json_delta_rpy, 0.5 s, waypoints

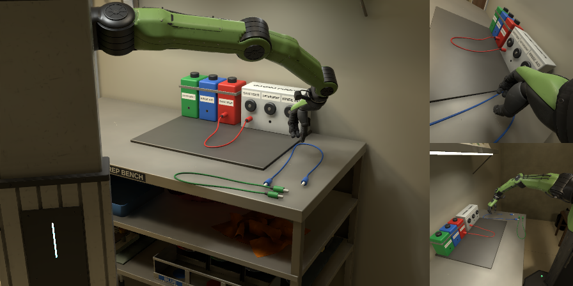R 247 -709 69, -2 2 -100, 99 14 -2, 28, tips 15 26 125, 24 68 125, 6 68 125, -10 40 66. Base. Camera -1318 -166 654, 92 -16 -35, -18 -98 0

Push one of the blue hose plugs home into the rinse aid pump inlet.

{"arm": {"position": {"x": -30.5, "y": 33.9, "z": -3.6}, "rotation": {"roll": 5.5, "pitch": 1.0, "yaw": 10.0}, "thumb": {"thumb_x": 0.2, "thumb_y": -0.8, "thumb_z": 0.0}, "middle": {"middle_x": 0.0, "middle_y": -0.1, "middle_z": -0.1}, "ring": {"ring_x": 0.0, "ring_y": -0.6, "ring_z": -0.6}}}
